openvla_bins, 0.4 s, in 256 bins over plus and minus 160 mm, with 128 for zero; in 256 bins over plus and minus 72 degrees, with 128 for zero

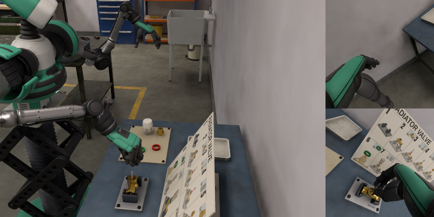R -106 172 927, -1 87 49, 99 8 -13, 3, tips 15 39 125, 24 57 126, 6 56 126, -10 41 59, -22 41 53. L -82 -329 1494, 0 88 48, -99 -5 10, 96, tips 15 12 123, 21 -106 124, 4 -106 125, -13 -107 122, -28 -104 102. Base. Camera 726, 0 -88 -48

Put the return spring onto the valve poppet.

129 133 123 128 128 128 0 127 128 128 128 128 128 128 128 128 128 129 127 128 128 128 128 128 128 128 128 128 255 128 128 128 128 128 128 128 128 128 128 128 128 128 128 128 128 128 128
